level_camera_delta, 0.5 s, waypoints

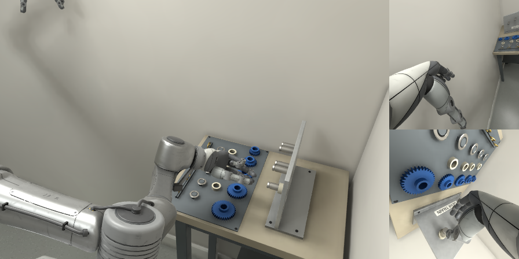R 150 644 660, 89 15 -42, 31 46 83, 38, tips 14 24 134, 26 78 136, 7 78 135, -11 43 71. L -526 307 1158, 0 100 0, -87 0 -50, 104, tips 9 10 133, 25 -112 135, 6 -113 135, -11 -113 131. Base. Camera 758, 0 58 81, 100 0 0

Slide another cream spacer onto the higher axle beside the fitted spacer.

R452519536538517548499t500500500i500501500m500501500r500500500 L500500500500500500500t500500500
